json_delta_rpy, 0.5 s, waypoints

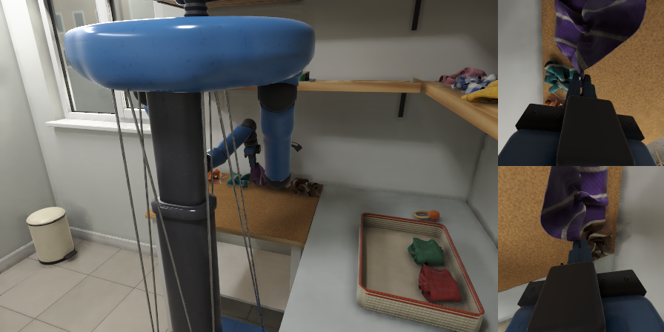R 603 -113 935, 30 2 -95, 95 3 30, 3. L 599 39 934, 30 1 -95, -95 -6 -30, 9. Base. Camera -774 -432 1460, 88 32 -35, 33 -94 -2

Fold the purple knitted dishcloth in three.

{"right": {"position": {"x": -18.5, "y": -14.4, "z": 47.9}, "rotation": {"roll": 0.3, "pitch": -7.6, "yaw": -1.7}, "grip": 0.06}, "left": {"position": {"x": -15.5, "y": 13.4, "z": 48.9}, "rotation": {"roll": 0.5, "pitch": -7.8, "yaw": -2.4}, "grip": 0.06}, "base": {"forward": 0.0, "left": 0.1, "turn_left": 0.0}}
